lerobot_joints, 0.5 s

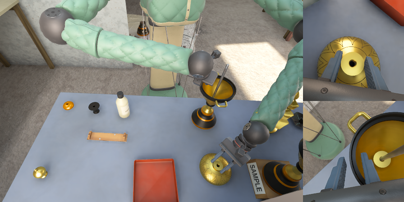R joints 82 35 -95 108 -66 69 -73, 628 21 261, -42 39 -82, 67 74 1, 29. L joints 75 29 -105 73 -75 28 -32, 943 39 54, 28 -58 -76, -90 -44 0, 42. Torso joints 798. Base. Camera 1137 -276 792, -62 7 -78, 12 99 0
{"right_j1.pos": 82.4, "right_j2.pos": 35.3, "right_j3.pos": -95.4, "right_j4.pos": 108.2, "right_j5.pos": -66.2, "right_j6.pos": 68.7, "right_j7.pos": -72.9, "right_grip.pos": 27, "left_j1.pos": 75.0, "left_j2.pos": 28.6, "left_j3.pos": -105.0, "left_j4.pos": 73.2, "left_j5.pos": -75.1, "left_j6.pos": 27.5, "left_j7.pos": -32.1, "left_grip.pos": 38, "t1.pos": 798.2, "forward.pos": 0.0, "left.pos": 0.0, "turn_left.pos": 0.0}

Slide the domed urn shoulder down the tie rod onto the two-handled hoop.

{"right_j1.pos": 84.0, "right_j2.pos": 37.0, "right_j3.pos": -93.6, "right_j4.pos": 107.7, "right_j5.pos": -64.0, "right_j6.pos": 71.6, "right_j7.pos": -74.1, "right_grip.pos": 27, "left_j1.pos": 77.5, "left_j2.pos": 29.7, "left_j3.pos": -105.7, "left_j4.pos": 76.0, "left_j5.pos": -76.3, "left_j6.pos": 28.1, "left_j7.pos": -29.0, "left_grip.pos": 29, "t1.pos": 798.4, "forward.pos": 0.0, "left.pos": -0.1, "turn_left.pos": 0.0}
